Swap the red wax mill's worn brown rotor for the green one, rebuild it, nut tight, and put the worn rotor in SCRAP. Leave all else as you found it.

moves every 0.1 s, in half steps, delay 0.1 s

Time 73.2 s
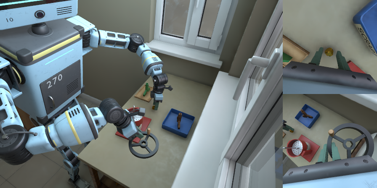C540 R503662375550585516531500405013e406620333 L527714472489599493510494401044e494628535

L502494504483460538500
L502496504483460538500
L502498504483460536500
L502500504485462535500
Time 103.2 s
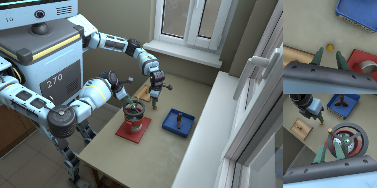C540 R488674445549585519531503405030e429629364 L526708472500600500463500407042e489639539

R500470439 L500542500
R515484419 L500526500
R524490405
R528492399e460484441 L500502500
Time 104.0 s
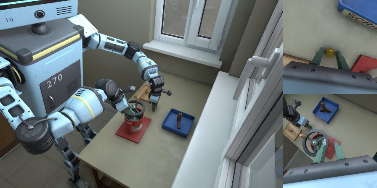C540 R492665414548585519531503405030e416622343 L526717472500600500463500407042e488643537

R528490399
R527492401
R527492406
R522494419
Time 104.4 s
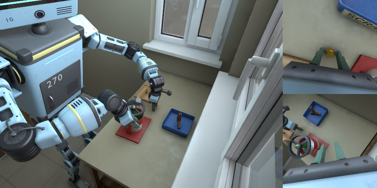C540 R499663389548586519531503405030e408621336 L526717472500600500463500407042e488643537

R516494436
R510496463
R504498485
hold
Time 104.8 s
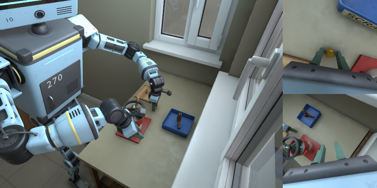C540 R503662375548586519531504405030e406620334 L526717472500600500463500407042e488643537

hold
hold
L500500500500500500460
L500500500500500500460
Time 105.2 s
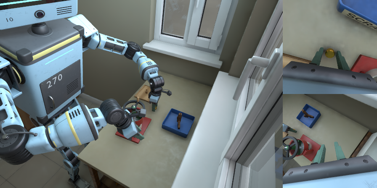C540 R503662375548586519531503405030e406620334 L526717472500600500463500407041e488643537

L500500500500500500466
hold
L500496500
L500474500
L499444498
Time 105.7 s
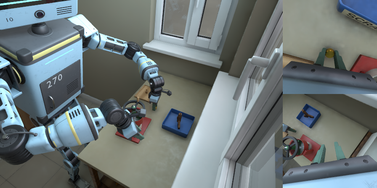C540 R503662375548586519531503405030e406620334 L526717472500600500463500407027e488642537

L496416495
L492402491
L484396483
L477396473501502502500
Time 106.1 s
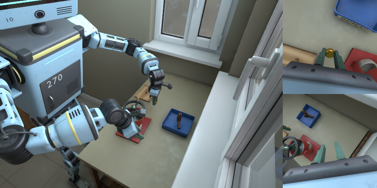C540 R503662375548586519531503405030e406620334 L525701471501600499463500407027e489637540

L469400463
L461408456
L453416446501502502500e520472465
L447426438
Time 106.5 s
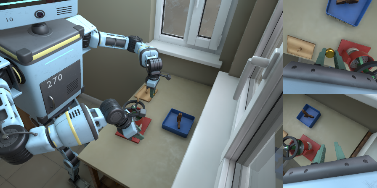C540 R503662375548586519531503405030e406620334 L519680464500600500462500408027e492630537

L442438431500502500500
L438446426500502500500e519476437
L435454424500502500500e519464433
L434462422500504500500e517454432
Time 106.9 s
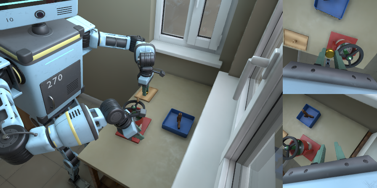C540 R503662375548586519531503405030e406620334 L507666450500600500460500408027e497625525

L440478432e509468435
L452492444e502488445
L470518465499500503500
L486540482
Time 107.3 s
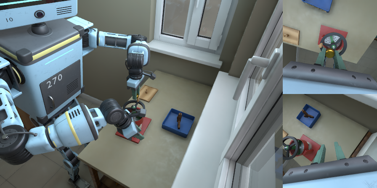C540 R503662375548586519531503405030e406620334 L494660435501600500459501409027e499619511

L496550495
L499542498
L502524499
hold
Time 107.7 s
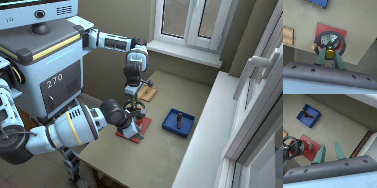C540 R503662375548586519531503405030e406620334 L493669433500600500459500409027e498624510

L500500500
hold
hold
L500506500
L498512501
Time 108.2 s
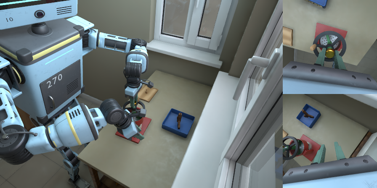C540 R503662375548586519531503405030e406620334 L493670433500600500459500409027e498624510

L499516503
L501514502500508500500
L500510500500546500500
L499506503502588499500
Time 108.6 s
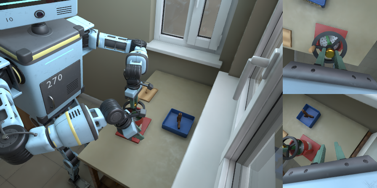C540 R503662375548586519531503405030e406620334 L493673433500600500453500412027e498625510

L499506503502608499500
L499506503502612499500
L499506503502614499500
L499506503501614497500
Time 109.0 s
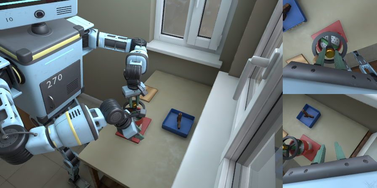C540 R503662375548586519531503405030e406620334 L493673433500600500405500470027e498624510

L499506503501614497500
L501504502502612499500
L501504502502614499500e503486501
L501504502502612499500
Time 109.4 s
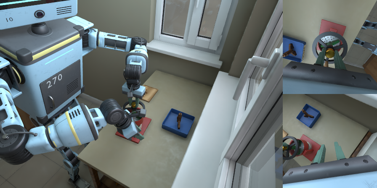C540 R503662375548586519531503405030e406620334 L492673433500600500413500550027e499622510

L501504502502612499500
L501504502500614500500
L501504502500614500500
L501504502501614497500
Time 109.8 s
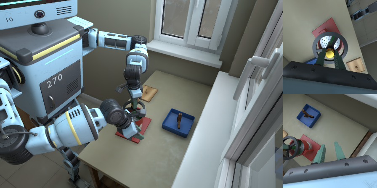C540 R503662375548586519531503405030e406620334 L492673433500600500478500598027e499620510

L501504502499612498500
L501504502500612500500
L501504502502614499500
L501504502502612499500
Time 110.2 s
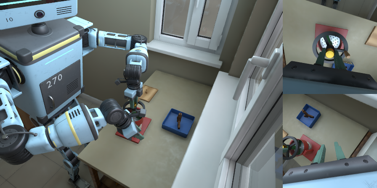C540 R503662375548586519531503405030e406620334 L492673433500600500557500582027e499619510

L500504500502612499500e502488499
L500504500501606497500
L500504500499568498500
L500504500500526500500
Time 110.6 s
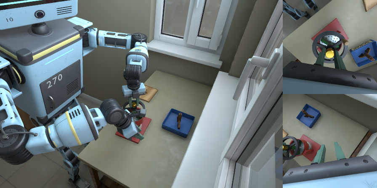C540 R503662375548586519531503405030e406620334 L492673433500600500598500519027e499617510

hold
hold
L500504500500476500510
L500504500500450500509
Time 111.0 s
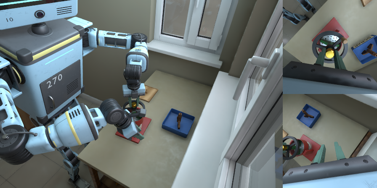C540 R503662375548586519531503405030e406620334 L492673433500600500599500516028e499617510

L500502500500422500500
L500498500500400500500
L500498500501390502500
L500498500499388503500
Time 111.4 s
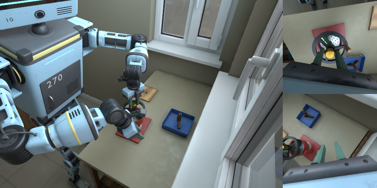C540 R503662375548586519531503405030e406620334 L492674433500600500570500571036e499618510

L500500500498388501500
L500500500500386500500e500500500
L500498500501386502500
L500498500501386502500
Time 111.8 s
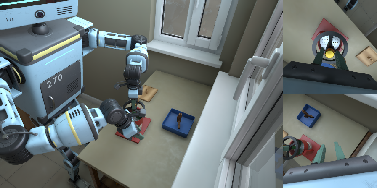C540 R503662375548586519531503405030e406620334 L493673433500600500494500600036e499619510

L500502500500388500500
L500502500500388500500
L500500500498388501500
L500500500498388501500
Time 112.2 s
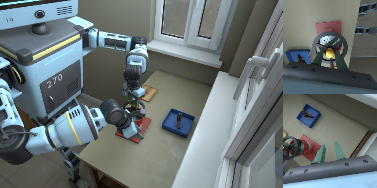C540 R503662375548586519531503405030e406620334 L492673433500600500422500562036e499621510

L500500500500388500500
L498500501501388502500
L500500500500388500500
L500502500500388500500e500504500
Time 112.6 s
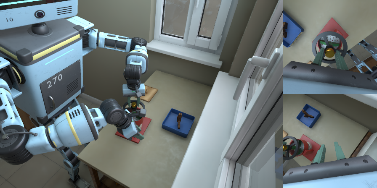C540 R503662375548586519531503405030e406620334 L492673433500600500401500484036e498623510

L500500500500386500500
L500500500500388500500
L500500500498388501500
L500500500499386503500
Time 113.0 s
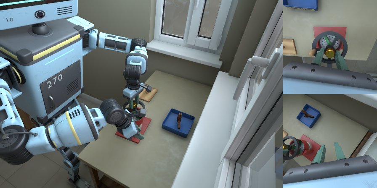C540 R503662375548586519531503405030e406620334 L492673433500600500446500416036e498624510

L500500500501386502500
L500502500500388500500
L500502500500388500500
L500500500500386500500
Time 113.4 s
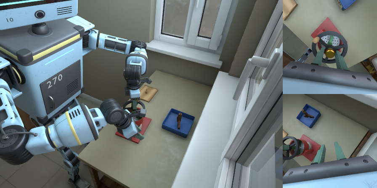C540 R503662375548586519531503405030e406620333 L493673433500600500526500404036e498627510

L500500500501388502500e497506499
L500500500501396502500
L500500500500432500500
hold
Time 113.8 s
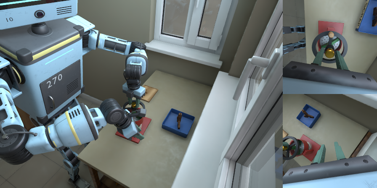C540 R503662375548586519531503405030e406620334 L493673433500600500583500444036e497629509

hold
L500500500500500500500
hold
L500500500500504500464
L500500500500524500500
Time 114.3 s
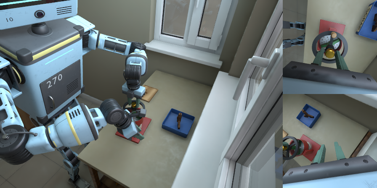C540 R503662375548586519531503405030e406620334 L492673433500600500589500454036e497630509

L500500500500548500500
L498500501500578500500
L498500501500600500500
L498500501500610500500
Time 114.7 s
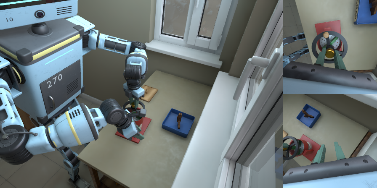C540 R503662375548586519531503405030e406620334 L493673433500600500561500421027e497629510

R500500500 L498500501500614500500
L498500501500614500500
L498500501499614498500
L499500503499614498500
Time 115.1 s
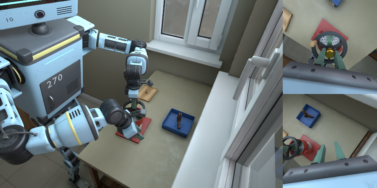C540 R503662375548586519531503405030e406620334 L493673433500600500482500402027e498627510

L499500503500614500500
L499500503502614499500
L499500503502612499500e504482500
L499500503502612499500
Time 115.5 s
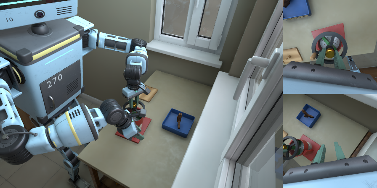C540 R503662375548586519531503405030e406620334 L493673433500600500415500448027e498625510

L499500503501614497500
L499500503501614497500
L499500503502614499500
L501500502502612499500
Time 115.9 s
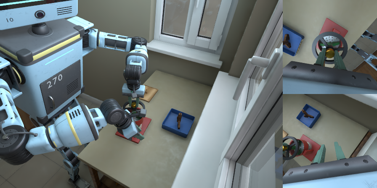C540 R503662375548586519531503405030e406620334 L492674433500600500404500529027e499622510

L501500502500612500500
L501500502499614498500
L501500502501614497500
L501500502501614497500
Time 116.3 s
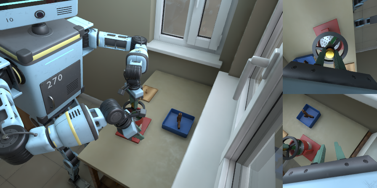C540 R503662375548586519531503405030e406620334 L492674433500600500448500585027e499620510

L501500502499614498500
L501500502500614500500e501486502
L501500502500612500500
L501500502499612498500
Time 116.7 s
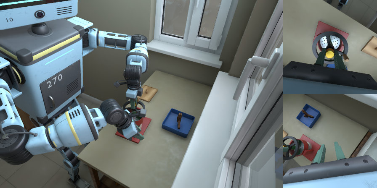C540 R503662375548586519531503405030e406620334 L492674433500600500539500592027e499619510

L501500502499612498500
L500500500501612497500
L500500500502606499500
L500498500502566499500
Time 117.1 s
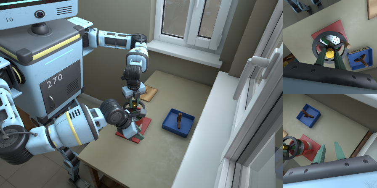C540 R503662375548586519531503405030e406620334 L492674433500600500594500534027e499617510

L500498500500526500500
hold
hold
hold
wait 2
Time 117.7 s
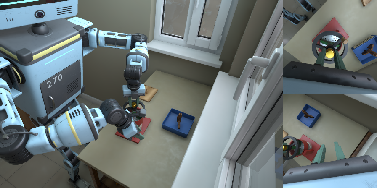C540 R503662375548586519531503405030e406620334 L492674433500600500599500514027e499617510

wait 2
L500496500500476500510
L500496500500450500509
L500498500500422500500
L498502501500400500500
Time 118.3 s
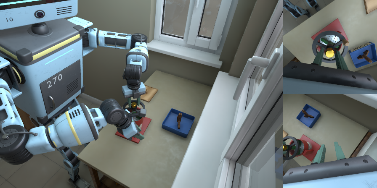C540 R503662375548586519531503405030e406620334 L493673433500600500592500539036e499617510

L500502500500390500500e500502500
L500500500501386502500
L500500500499386503500
L500500500498388501500
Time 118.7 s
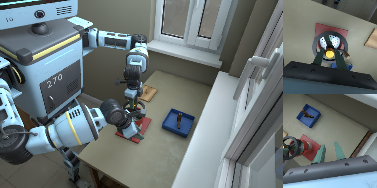C540 R503662375548586519531503405030e406620334 L492673433500600500535500594036e499618510

L500500500500388500500
L500500500500388500500
L500500500500386500500
L500500500500386500500e500502500
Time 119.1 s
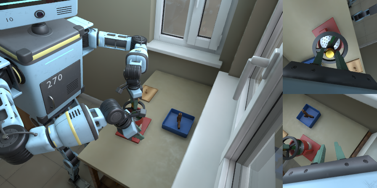C540 R503662375548586519531503405030e406620334 L492673433500600500464500593036e499620510

L500500500498386501500
L500500500498388501500
L500500500499388503500
L500500500501386502500
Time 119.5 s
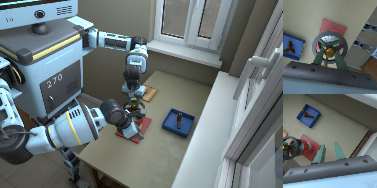C540 R503662375548586519531503405030e406620334 L492673433500600500403500526036e499621510

L500500500500386500500
L500500500500388500500
L498500501500388500500
L500500500500386500500
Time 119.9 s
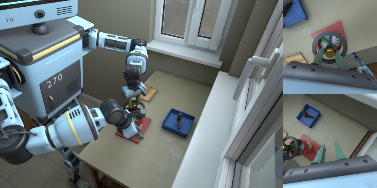C540 R503662375548586519531503405030e406620334 L492673433500600500416500445036e498624510

L500500500500386500500e500504500
L500500500499388503500
L500500500498388501500
L500500500500386500500
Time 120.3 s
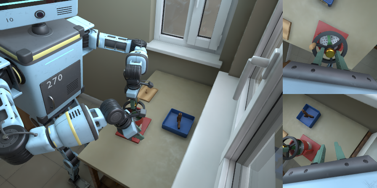C540 R503662375548586519531503405030e406620334 L493673433500600500485500401036e498625510

L498500501501388502500
L500500500501386502500
L500500500500388500500
L500502500500396500500
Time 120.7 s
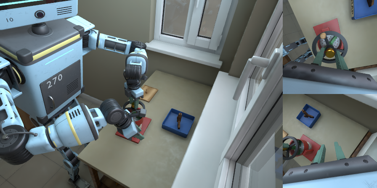C540 R503662375548586519531503405030e406620334 L492673433500600500563500423036e497628510

L500500500500432500500
hold
hold
hold
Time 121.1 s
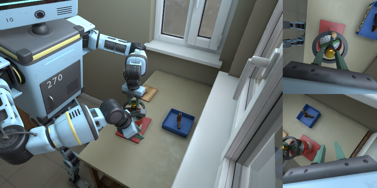C540 R503662375548586519531503405030e406620334 L492673433500600500589500454036e497630509

hold
hold
L500502500
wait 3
L500500500500522500464
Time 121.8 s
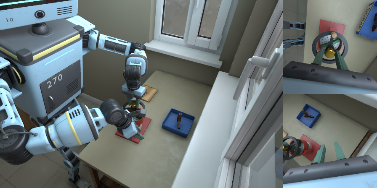C540 R503662375548586519531503405030e406620334 L492674433500600500589500453036e497630509

L500500500500550500500
L500500500500580500500
L498500501500600500500e503482503
L498500501500610500500
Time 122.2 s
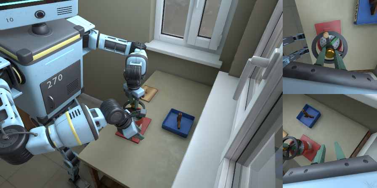C540 R503662375548586519531503405030e406620334 L493674433500600500561500420027e497629510

L498500501500614500500
L498500501502614499500
L498500501501612497500
L498500501499612498500
